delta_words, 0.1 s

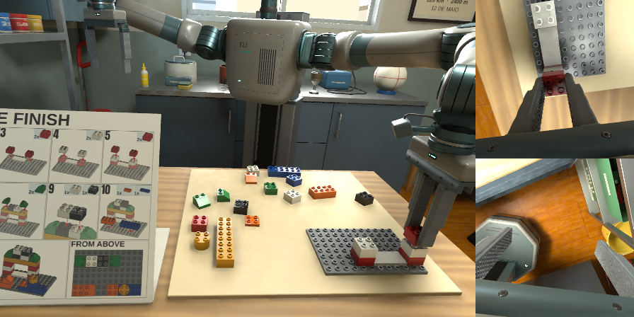R -402 128 991, 0 100 0, -90 0 44, 128. L 350 321 448, 0 100 0, -7 0 100, 30. Base. Camera 399, 2 39 92, 100 -5 0

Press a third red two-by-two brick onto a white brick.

R tipaway 0 L right 1 down 4 near 1 close 12 B500500500
